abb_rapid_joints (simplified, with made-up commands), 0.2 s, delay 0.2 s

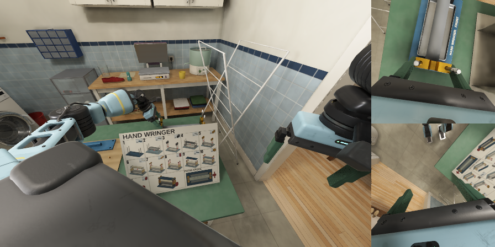R joints 102 29 -62 116 -76 115 -90, 347 -115 1193, 0 0 -100, 0 100 0, 110. L joints 81 55 -79 54 -69 66 -67, 575 459 938, 26 -41 -88, -84 -54 1, 82. Torso joints 505. Base. Head 27 40. Camera 106 39 1440, 68 35 -64, 45 -89 0
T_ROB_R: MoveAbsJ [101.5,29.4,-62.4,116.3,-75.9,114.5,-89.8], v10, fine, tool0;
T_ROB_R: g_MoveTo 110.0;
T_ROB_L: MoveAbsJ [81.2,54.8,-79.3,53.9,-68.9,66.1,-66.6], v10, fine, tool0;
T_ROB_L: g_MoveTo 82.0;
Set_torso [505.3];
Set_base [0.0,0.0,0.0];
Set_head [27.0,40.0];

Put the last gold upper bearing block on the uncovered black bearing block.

T_ROB_R: MoveAbsJ [101.5,29.5,-62.4,116.3,-75.9,114.5,-89.8], v10, fine, tool0;
T_ROB_L: MoveAbsJ [79.7,54.7,-79.3,54.2,-69.1,64.1,-66.7], v30, fine, tool0;
T_ROB_L: g_MoveTo 94.0;
Set_base [0.1,-0.1,0.0];
